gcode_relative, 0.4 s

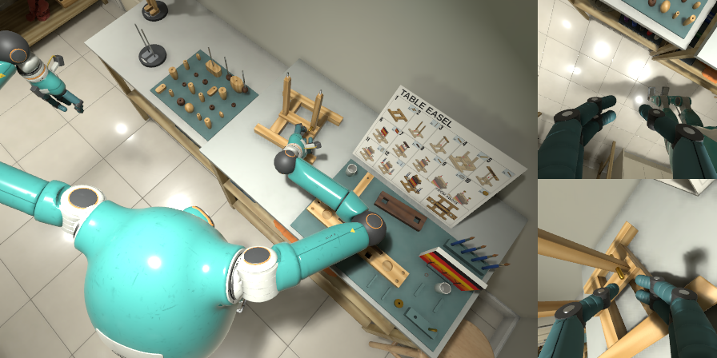R 587 -224 74, 79 -9 -61, -57 -50 -65, 22, tips 0 -20 145, 12 19 146, -12 19 146. L 341 441 302, 0 0 -100, 0 -100 0, 30, tips 0 25 146, 12 -23 147, -12 -23 147. Base. Camera 22 -297 1102, 33 13 -93, 32 -95 -2

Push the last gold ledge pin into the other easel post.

T1 G91 G1 X-45.4 Y-55.1 Z13.1 A-4.4 B3.9 C4.4 S22.6
T2 G91 G1 X0.0 Y0.0 Z0.0 A0.0 B0.0 C0.0 S30.3
